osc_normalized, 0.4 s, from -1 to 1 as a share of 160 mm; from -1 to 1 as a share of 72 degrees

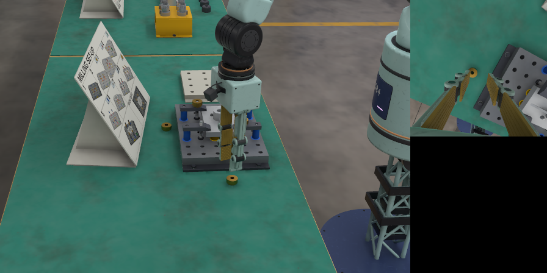R 664 324 63, 0 0 -100, 32 -95 0, 47. Camera 902 1644 904, -11 -86 -50, -99 11 3

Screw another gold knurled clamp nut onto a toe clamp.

[-0.023, 0.100, -0.084, -0.003, -0.004, 0.140, 0.47]
